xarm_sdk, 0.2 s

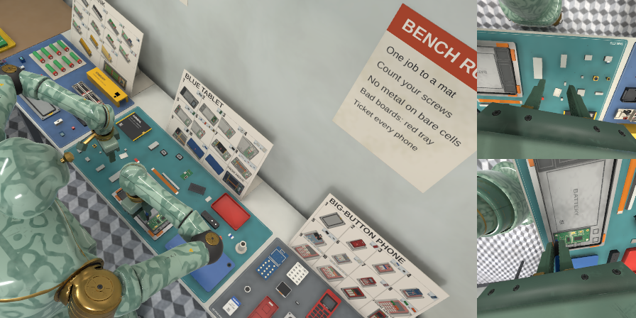R 354 -51 74, 1 -17 -99, 100 5 0, 11. L 406 210 85, 0 0 -100, 18 98 0, 43. Base. Camera 57 -499 1282, 48 27 -84, 68 -72 15
right.set_servo_cartesian([354.0, -50.8, 73.6, 179.9, 9.8, 93.0])
right.set_gripper_position(85)
left.set_servo_cartesian([406.1, 210.4, 85.0, -179.9, -0.2, 169.6])
left.set_gripper_position(333)
base.move(0.0, 0.0, 0.0)

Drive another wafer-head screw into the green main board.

right.set_servo_cartesian([352.5, -51.3, 74.2, 180.0, 9.8, 109.5])
right.set_gripper_position(0)
left.set_servo_cartesian([406.2, 210.1, 84.7, -179.9, -0.2, 169.6])
base.move(0.0, -0.1, 0.0)
